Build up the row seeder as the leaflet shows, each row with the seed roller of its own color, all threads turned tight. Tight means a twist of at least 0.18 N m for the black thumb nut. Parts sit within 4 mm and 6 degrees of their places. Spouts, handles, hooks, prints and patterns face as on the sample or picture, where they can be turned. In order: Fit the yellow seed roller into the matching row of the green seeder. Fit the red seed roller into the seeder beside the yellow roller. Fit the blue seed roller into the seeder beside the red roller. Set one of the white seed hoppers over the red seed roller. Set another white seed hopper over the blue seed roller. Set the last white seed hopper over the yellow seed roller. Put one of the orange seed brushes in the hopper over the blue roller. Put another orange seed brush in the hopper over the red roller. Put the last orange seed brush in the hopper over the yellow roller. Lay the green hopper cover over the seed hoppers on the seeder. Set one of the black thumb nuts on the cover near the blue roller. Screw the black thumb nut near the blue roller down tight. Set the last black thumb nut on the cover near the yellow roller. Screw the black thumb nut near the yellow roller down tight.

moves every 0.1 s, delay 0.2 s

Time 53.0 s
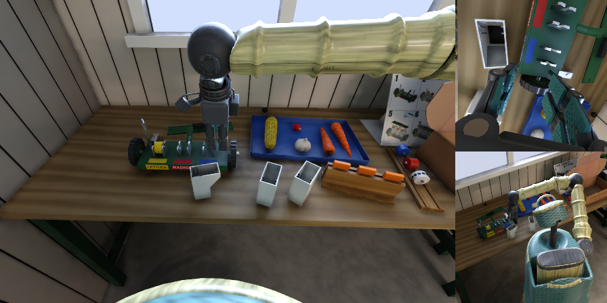C542 R496582357500597524506476597050e613522314

R566500499496502500500e550515464
R567502501496502500500e546517463
R567503502496502500500e543517462
R566504503496502500500e539517462
R567504504497502499500e536518462
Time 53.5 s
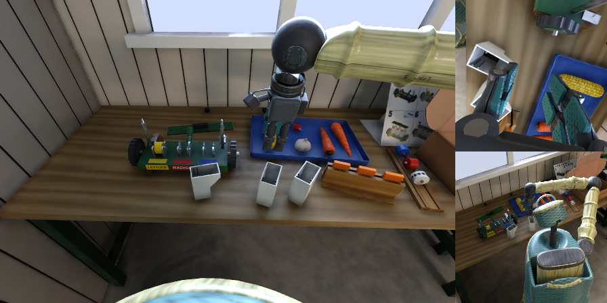C542 R532581356500598518510483598050e642530295

R566505505497502499500
R566506506497502500500
R565507507497502500500
R565508507497502499500e521517469
R565509507497502499500e519518471
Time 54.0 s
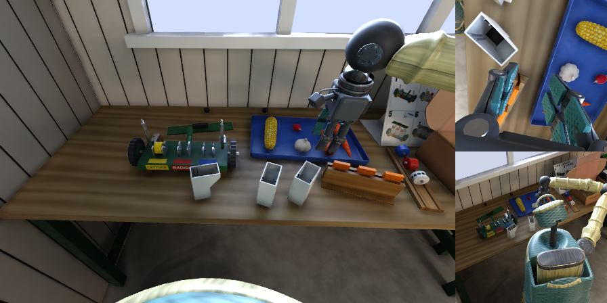C542 R568584358500599512513489598050e660540275

R566510507497502500500e517516472
R564510506497502500500e514514475
R564510506497502499500
R564512507498502499500
R564514507498502499500
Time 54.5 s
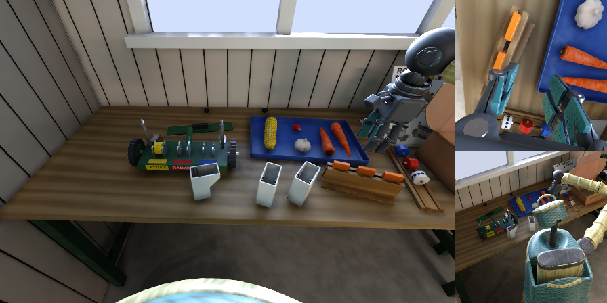C542 R600588361499600506516494598050e670549259

R561516507498501499500
R554518507498501499500e505512491
R541517505e504512494
R523513503499501499500
R509507502
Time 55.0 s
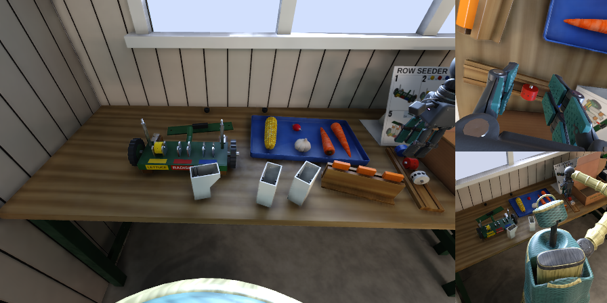C542 R637597364499600501520499598050e675554250

hold
hold
hold
hold
R499500501
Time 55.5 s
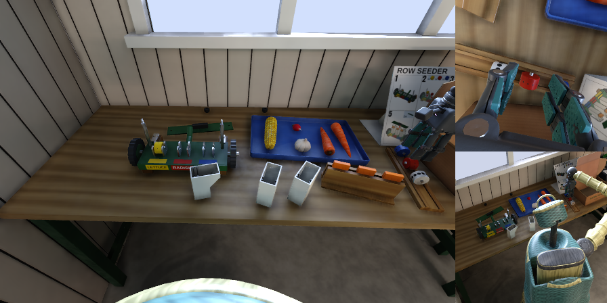C542 R643601365500600500520500598050e675556249

R499500501
R499500501
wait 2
R499507500
R498514500
R498520500500499500500
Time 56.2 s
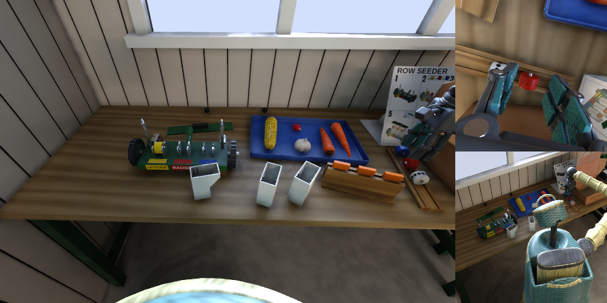C542 R643601365500600500520500598050e675556250

R499522500
R500521499
R500516499
R500510500
R499506500
